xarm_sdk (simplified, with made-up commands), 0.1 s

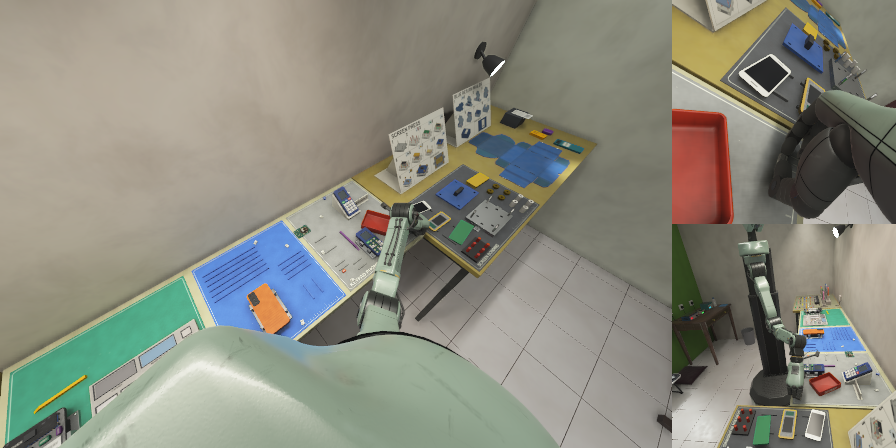R 736 178 3, 0 0 -100, 95 -32 0, 1, tips 22 40 129, 25 70 131, 8 52 89, -14 48 79. Base. Head 40 52. Camera 88 49 805, 47 40 -78, 64 -76 0
arm.set_servo_cartesian([736.4, 177.5, 3.5, -179.7, 0.1, 71.3])
arm.set_gripper_position(11)
arm.move_thumb(22.4, 40.4, 128.6)
arm.move_index(24.5, 69.8, 130.6)
arm.move_middle(8.1, 52.2, 89.2)
arm.move_ring(-13.6, 48.5, 79.2)
base.move(0.0, 0.0, 0.0)
head.move(40.1, 51.6)

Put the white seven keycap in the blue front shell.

arm.set_servo_cartesian([736.4, 177.5, 2.9, -179.7, 0.1, 71.3])
arm.set_gripper_position(0)
arm.move_thumb(22.8, 44.7, 126.5)
arm.move_index(25.1, 66.1, 128.6)
arm.move_middle(8.1, 51.2, 85.8)
arm.move_ring(-13.6, 48.5, 75.9)
